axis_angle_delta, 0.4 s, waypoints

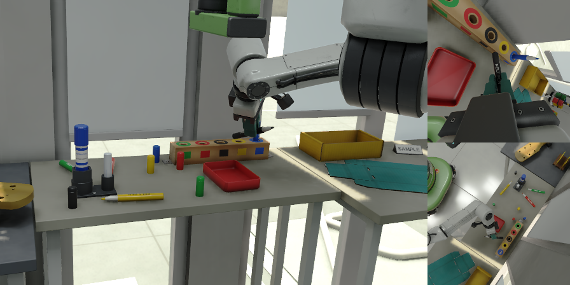R 840 -149 107, 41 -40 -82, 51 -64 57, 13. Camera -99 500 420, 83 -48 -30, -48 -87 7

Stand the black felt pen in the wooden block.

position: 3.0 1.3 2.5; rotation: -0.69 0.56 0.46 26.9; gripper: 0.0
